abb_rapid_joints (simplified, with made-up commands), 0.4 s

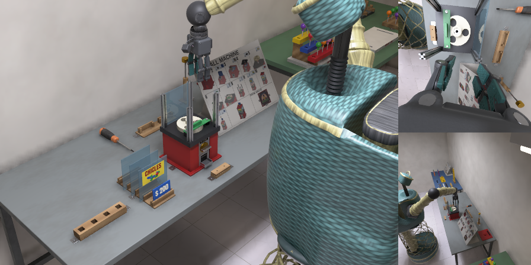R joints 147 30 34 113 -50 -61 -26, 661 -173 328, 1 -1 -100, 96 -27 1, 50. Torso joints 596. Base. Camera -442 1127 1191, 54 -64 -55, -76 -65 0
MoveAbsJ [146.8,30.5,33.9,113.4,-49.8,-61.1,-26.3], v10, fine, tool0;
g_MoveTo 50.0;
Set_torso [596.5];
Set_base [0.0,0.0,0.0];

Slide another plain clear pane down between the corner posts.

MoveAbsJ [143.3,22.0,39.7,110.2,-46.2,-59.4,-23.7], v300, fine, tool0;
